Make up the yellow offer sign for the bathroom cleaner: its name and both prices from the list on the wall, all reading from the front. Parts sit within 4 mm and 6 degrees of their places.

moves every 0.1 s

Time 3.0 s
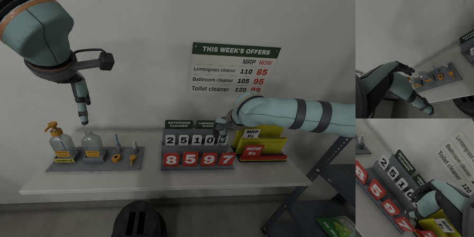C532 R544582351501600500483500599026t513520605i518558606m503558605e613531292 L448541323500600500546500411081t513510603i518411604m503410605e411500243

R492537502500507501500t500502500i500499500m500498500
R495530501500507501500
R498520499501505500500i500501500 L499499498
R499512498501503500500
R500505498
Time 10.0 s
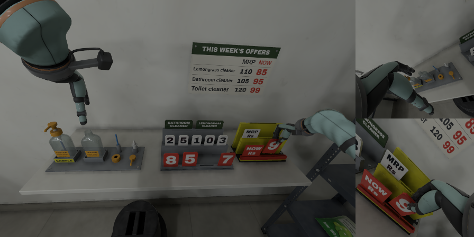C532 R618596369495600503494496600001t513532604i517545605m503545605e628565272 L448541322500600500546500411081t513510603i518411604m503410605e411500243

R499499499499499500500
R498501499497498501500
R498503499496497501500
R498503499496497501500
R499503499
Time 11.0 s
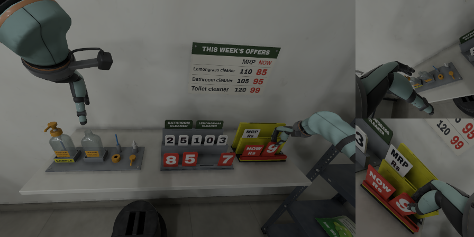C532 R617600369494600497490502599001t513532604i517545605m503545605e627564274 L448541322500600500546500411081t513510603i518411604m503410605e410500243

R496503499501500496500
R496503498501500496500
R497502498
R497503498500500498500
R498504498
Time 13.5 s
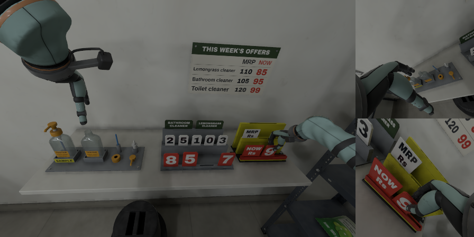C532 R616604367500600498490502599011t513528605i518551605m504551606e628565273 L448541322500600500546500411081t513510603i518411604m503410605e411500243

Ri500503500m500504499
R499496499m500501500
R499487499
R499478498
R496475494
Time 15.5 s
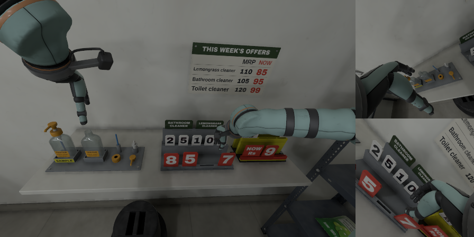C532 R545593354501600500493500600023t513522604i518557605m504557606e612530294 L448541322500600500546500411081t513510603i518411604m503410605e411500243

R453503492e455466525
R454504493500501501500e453472523
R459504494
R467504494
R478504496
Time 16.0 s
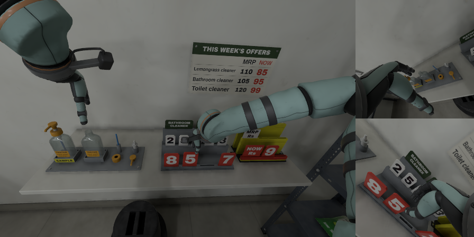C532 R525596351501600500494500600023t513522604i518557605m504557606e588516305 L448541322500600500546500411081t513510603i518411604m503410605e411500243

R489504497
R496501497
R499499498
hold
hold
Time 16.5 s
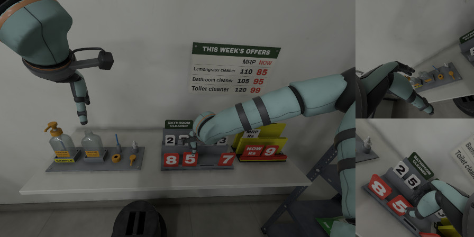C532 R522597351500600500493500600023t513522604i518557605m504557606e584515306 L448541322500600500546500411081t513510603i518411604m503410605e411500243

R500505500t500501500i500499500m500499500
R500513501t500505499i500497499m500498499
R500514501t500503500i500497500m500497500
R500511500i500499500m500499500
R500507499t500504499i500497499m500498499
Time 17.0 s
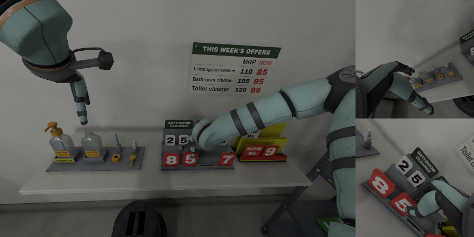C532 R522604352500600500493500600017t513525604i518554605m504555605e582517308 L448541322500600500546500411081t513510603i518411604m503410605e411500243

R500504498t500503500i500496500m500495500
Rt500503500
Rt500502501i500497501m500496501
Rt500503500i500496500m500495500
Rt500504500i500495500m500494500
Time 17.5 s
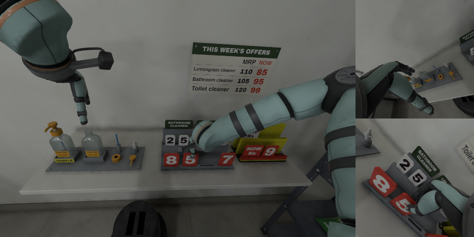C532 R522605352500600500493500600006t513530604i518548605m504548606e581517309 L448541322500600500546500411081t513510603i518411604m503410605e411500243

Rt500505500i500494500m500494500
Ri500495500m500495500
Rt500502499i500498499m500498499
Rt501507497i500497498m500498498
R499498499t501512495i499495497m500497497
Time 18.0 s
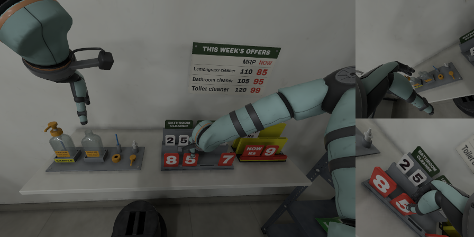C532 R522605352500600500493500600002t513531604i518545605m504545606e581517309 L448541322500600500546500411081t513510603i518411604m503410605e411500243

R499493499i499494497
R500488498t501511496i499493497m500495498
R500484498
R501481497e508498495
R507484491
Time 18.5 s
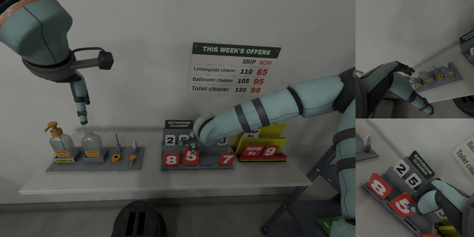C532 R522599351500600500493500600000t513532604i517545605m504545606e584516307 L448541322500600500546500411081t513510603i518411604m503410605e411500243

R517488485501500500500
R532491487
R545493491
R552496494500500501500
R553497497
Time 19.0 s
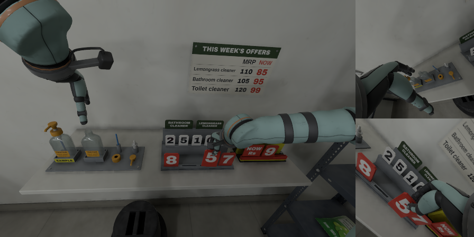C532 R544595346498600501493499600000t513532604i517545605m504545606e610528295 L448541322500600500546500411081t513510603i518411604m503410605e411500243

R553497499e547558463
R553497501e536552460
R554497501501501500500e526546458
R554498502 L498499498
R555498503
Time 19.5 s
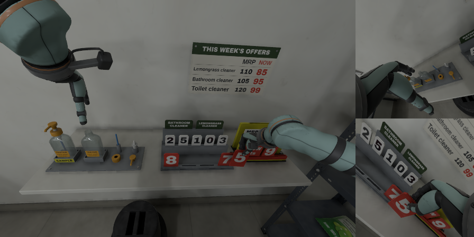C532 R570594347497600501493498600000t513532604i517545605m504545606e628557273 L448541322500600500546500411081t513510603i518411604m503410605e411500243

R555497504
R554498505
R553498506501500500500
R553497507
R553497508
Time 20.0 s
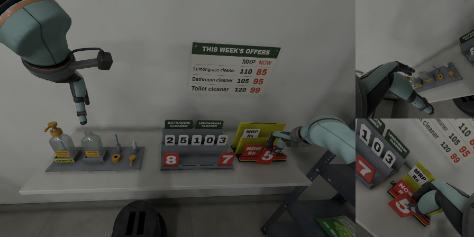C532 R603594352496600502493498600000t513532604i517545605m504545606e630568260 L448541323500600500546500411081t513510603i518411604m503410605e411500243

R553498509
R552499511501501500500
R551499516
R547500520
R534501524501500499500
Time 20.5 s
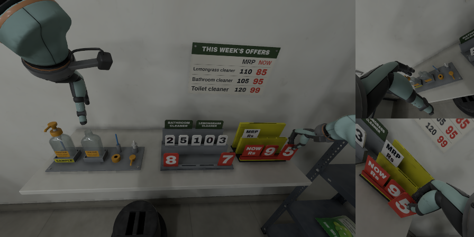C532 R628595360495600502493497600000t513532604i517545605m504545606e629570265 L448541323500600500546500411081t513510603i518411604m503410605e410500243

R521501527
R510500522
R502498515
R500497507
R500497500501501500500t500510497
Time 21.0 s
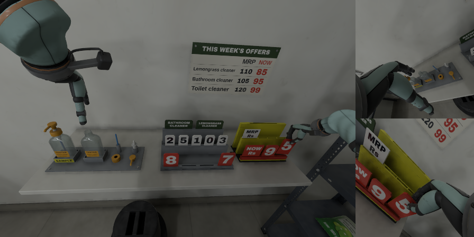C532 R634596370495600503493497600000t513532604i517545605m504545606e627568275 L448541322500600500546500411081t513510603i518411604m503410605e410500243

hold
hold
R499499499
R498500499500498500500
R496501498500495501500
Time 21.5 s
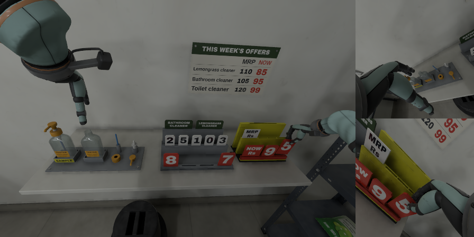C532 R634596370495600503492496600000t513532604i517545605m504545606e626568275 L448541322500600500546500411081t513510603i518411604m503410605e410500243

R496502498501495501500
R498503498
R500503498
R501502498
R502501498
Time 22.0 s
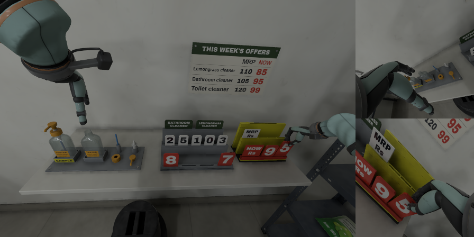C532 R634599370494600504488496599000t513532604i517545605m504545606e626570275 L448541322500600500546500411081t513510603i518411604m503410605e410500243

R500501499500500499500
R497502499500500497500
R496503498500500496500
R497503497500500496500
R497502498t500511496i500494498m500495497
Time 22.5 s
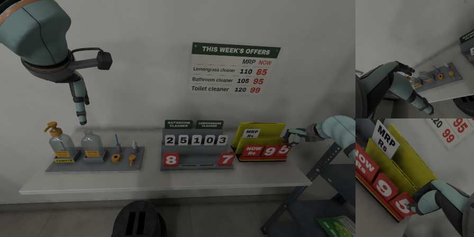C532 R633602369500600504488496599000t513532604i517545605m503545606e626571274 L448541322500600500546500411081t513510603i518411604m503410605e410500243

R497503499501500498500
R498503499
R499503498
R499501498
hold
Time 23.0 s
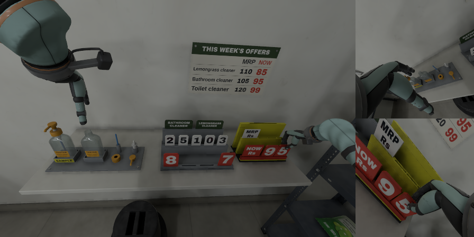C532 R632604370501600504488496599000t513532604i518545605m503545605e626572273 L448541322500600500546500411081t513510603i518411604m503410605e410500243

hold
R500498497t500506498i500496499m500497499
R500499496t500501500i500499500m500499500
R500498496t500499500i500501500m500501500
Rt500499500i500502500m500501500
Rt500498499i500502499m500502499
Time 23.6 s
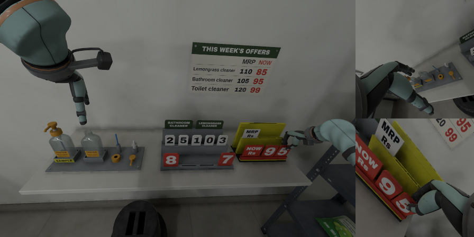C532 R632604369501600504488496599004t513531604i518547606m503547606e626573273 L448541322500600500546500411081t513510603i518411604m503410605e410500243

Rt500497500i500502500m500502500
Rt500496500i500505500m500506499
hold
hold
R499488499m501501500
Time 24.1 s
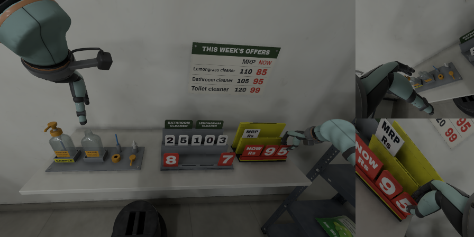C532 R632604369501600504488496599013t512527604i518552605m503552605e626573273 L448541322500600500546500411081t513510603i518411604m503410605e410500243

R498478497
R494477490499500500500
R487481485t500497500i500503500m500503500
R472485485t500495500i500504500m500504500
R457488489500501501500
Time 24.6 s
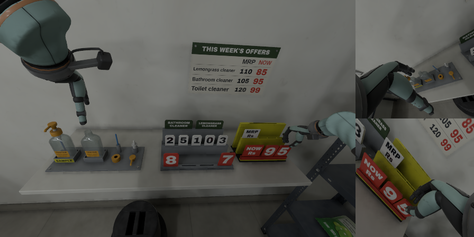C532 R626594364501600504488497599018t512524604i518555605m504555605e628568268 L448541322500600500546500411081t513510603i518411604m503410605e410500243

R450490493
R448492496499501500500e500490505
R447493498e498488512
R447493499499500501500
R448493500
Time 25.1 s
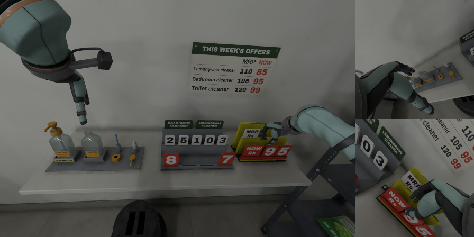C532 R597591362501600502490498599022t512522604i518557606m504556605e629561271 L448541323500600500546500411081t513510603i518411604m503410605e411500243

R448494500500501501500
R447495500
R447495501499500501500
R448495502499500501500
R448495503
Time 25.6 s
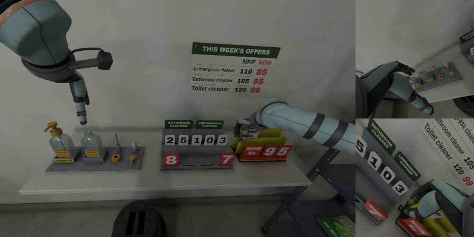C532 R571589363501600501491499600022t512522604i518557606m504556605e622545286 L448541322500600500546500411081t513510603i518411604m503410605e411500243

R448496504500501501500
R448496504
R448496506500501501500e447450526
R450498508e444461524
R457502511e449476521
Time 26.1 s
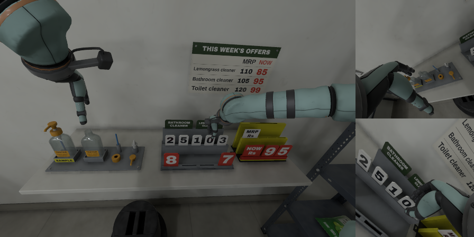C532 R540589367501600500493500600022t512522604i518557606m504556605e597518300 L448541322500600500546500411081t513510603i518411604m503410605e411500243

R467504512500500501500e458488518
R481505512
R493504510
R498501505
hold
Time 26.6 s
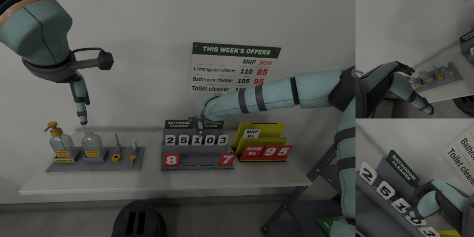C532 R530592373500600500494500600022t512522604i518557606m504556605e583515306 L448541322500600500546500411081t513510603i518411604m503410605e411500243

R500498498500500500500
R500498498
hold
hold
hold
R499505498t500501500i500498500
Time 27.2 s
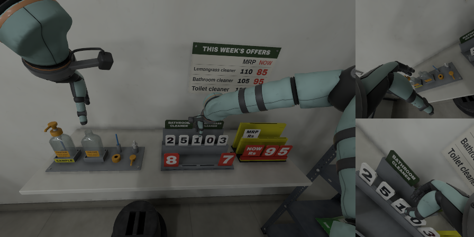C532 R530592373500600500494500600022t512522604i518557606m504556605e584515306 L448541322500600500546500411081t513510603i518411604m503410605e411500243

R499512498t501506499i499496499m500499500
R499513499t500505500i500495500m500496500
R500512499i500495500
R500508498t500502501i500496500m500496500
R500504498t500503500i500495500m500496500
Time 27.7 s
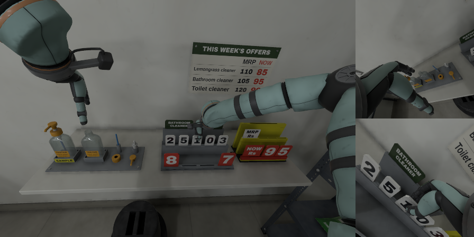C532 R530599373500600500494500600013t513527604i518551605m504553605e581516308 L448541322500600500546500411081t513510603i518411604m503410605e411500243

Rt500504500i500495500m500496500
Rt500504500i500495500m500495500
Rt500504500i500494500m500495500
Rt500504500i500496500m500495500
Rt500499500i500499499m500495500
